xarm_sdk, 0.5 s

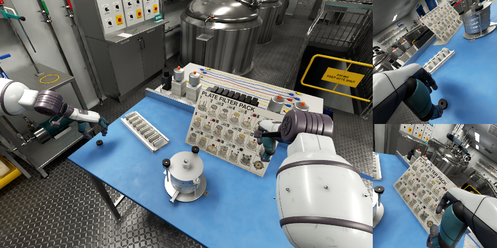R 757 -511 251, 0 -1 -100, 94 35 0, 20, tips 24 30 133, 25 86 135, 9 54 92. L 603 228 81, 0 1 -100, -86 52 0, 46, tips 21 -25 153, 30 -91 155, 6 -91 154. Base. Camera 243 -471 773, 65 34 -68, 48 -88 2
right.set_servo_cartesian([756.8, -511.5, 251.4, -179.8, 0.6, 110.7])
right.set_gripper_position(145)
right.move_thumb(24.4, 29.6, 133.4)
right.move_index(25.2, 86.3, 134.9)
right.move_middle(8.7, 54.3, 92.4)
left.set_servo_cartesian([603.2, 228.0, 81.2, 179.7, 0.5, -121.2])
left.set_gripper_position(329)
left.move_thumb(21.4, -24.9, 153.4)
left.move_index(30.3, -91.5, 154.8)
left.move_middle(5.8, -91.2, 154.3)
base.move(0.0, 0.0, 0.0)

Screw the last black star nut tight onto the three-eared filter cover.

right.set_servo_cartesian([756.5, -511.0, 251.9, -179.8, 0.7, 110.7])
right.set_gripper_position(147)
right.move_thumb(24.3, 29.7, 133.4)
right.move_index(24.5, 86.4, 135.7)
right.move_middle(8.7, 54.0, 92.1)
left.set_servo_cartesian([603.1, 228.4, 61.1, 179.7, 0.0, -120.7])
left.move_thumb(21.1, -24.4, 153.9)
left.move_index(30.2, -91.9, 154.8)
base.move(-0.1, 0.0, 0.0)
